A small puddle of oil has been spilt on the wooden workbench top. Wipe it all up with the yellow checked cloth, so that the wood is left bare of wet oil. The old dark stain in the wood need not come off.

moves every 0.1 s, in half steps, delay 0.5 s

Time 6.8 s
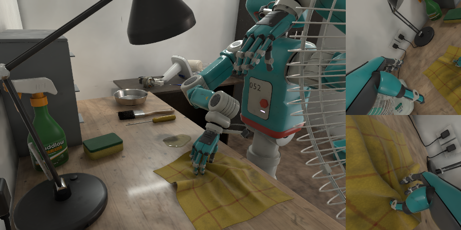C523 R522585371499600500438499421038t509510582i513552583m503564583r492542580l482543572e519555438 L533518348500600500588500548064t510508581i514431582m503430583r492430580l481431568e592512346

Rt507537469i500472487m500482497r500503500l501504499
Rt505524479i500477488m500483497r500495500l501496499
Rt504519485i500475487r500493500l500494500
Rt503515489i500473486m500493498r500494500l500494500
Rt504516488i499472486m500493498r500496500l500495500
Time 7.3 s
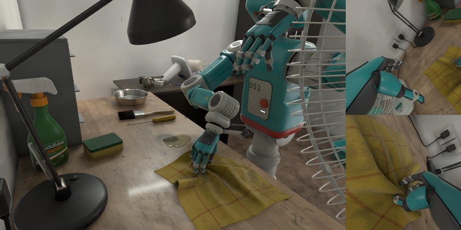C523 R522585371499600499438499421013t511528578i513544581m503559582r492548581l481549573e519555438 L533518348500600500588500548064t510508581i514431582m503430583r492430580l481431568e592512346

Rt503516487i499471485r500497500
Rt503516486i499470484m500492497r500497500l500497500
hold
Rt503516485
hold
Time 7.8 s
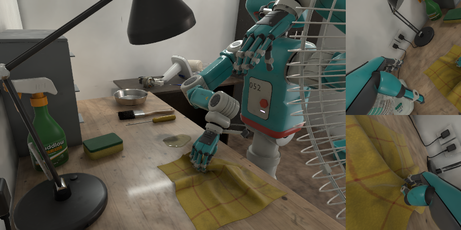C523 R522585371500600500438499421000t513542570i514544582m503545580r492544581l482546572e519555438 L533518348500600500588500548064t510508581i514431582m503430583r492430580l481431568e592512346

R500504504
R498502516
R494500532
R488500554500508500500t503516485i498467483r500499500l500499500
R483500574500516500500m501494498
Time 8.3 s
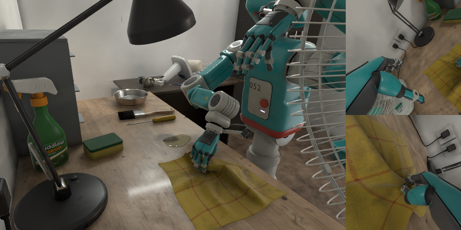C523 R522585371500600500438499421000t513543571i514545582m502543581r492541581l482542572e519555438 L533518348500600500588500548064t510508581i514431582m503430583r492430580l481431568e592512346

R481500586502520500500e480504566
R479500590502522500500t503516484m501494498l500499500e481500570
R479502586500518500500
R477502580500512498500
R475502572i497465482r500499500
